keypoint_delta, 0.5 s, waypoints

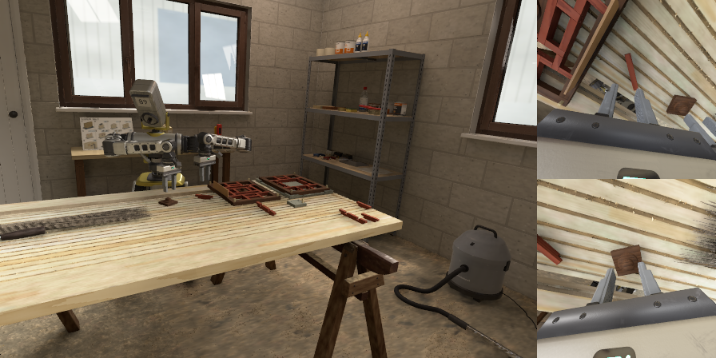R -454 482 1555, 0 100 0, -53 0 -85, 40. L -307 455 1680, 0 100 0, -57 0 -82, 30. Base. Camera 1312, 1 25 97, 100 -6 0

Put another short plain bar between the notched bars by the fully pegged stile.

R489550507501500498500499499 B500500500
